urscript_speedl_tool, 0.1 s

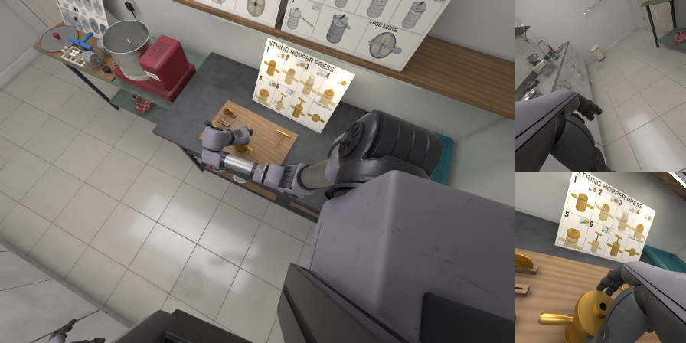R -85 780 416, -8 99 15, 84 -1 54, 77, tips 14 1 124, 25 93 126, 5 94 126, -12 42 59, -28 40 53. L -552 740 -303, 0 100 0, 94 0 -34, 96, tips 15 12 123, 26 -105 124, 5 -106 125, -16 -106 122, -40 -102 103. Base. Camera 892, 0 95 31, 100 0 0

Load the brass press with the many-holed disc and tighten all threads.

speedl(in_tool([0.000, 0.000, 0.000, 0.05, 0.00, -0.26]), a=5) # right
rq_move(46) # right
set_thumb([0.000, 0.000, 0.000]) # right
set_index([0.000, 0.000, 0.000]) # right
set_middle([0.000, -0.011, 0.001]) # right
set_ring([0.001, 0.002, 0.015]) # right
set_little([0.000, 0.003, 0.011]) # right
speedl(in_tool([0.000, 0.000, 0.000, 0.00, 0.00, 0.00]), a=5) # left
rq_move(0) # left
set_thumb([0.000, 0.000, 0.000]) # left
set_index([0.000, 0.000, 0.000]) # left
set_middle([0.000, 0.000, 0.000]) # left
set_ring([0.000, 0.000, 0.000]) # left
set_little([0.000, 0.000, 0.000]) # left
set_base([0.000, 0.000, 0.00])
